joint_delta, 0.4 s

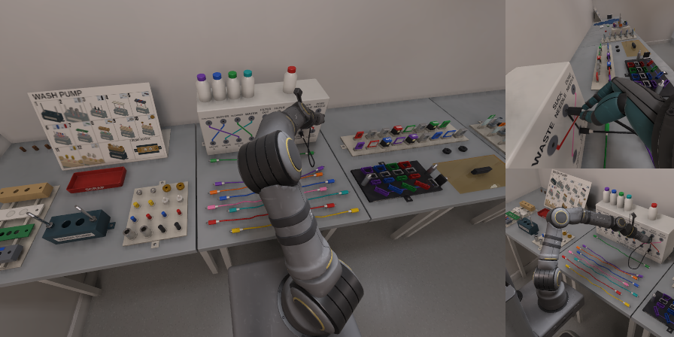R joints -33 41 -56 96 -14 17 133, 618 -180 180, 79 -5 -61, -19 -97 -17, 0, tips 10 30 104, 14 45 106, 5 37 55. Torso joints 568. Base. Head -10 51. Camera 13 146 675, 62 -11 -78, -17 -98 0

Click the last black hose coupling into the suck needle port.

R517514516470508510497500t504508498i502490497m500501499 B500500500
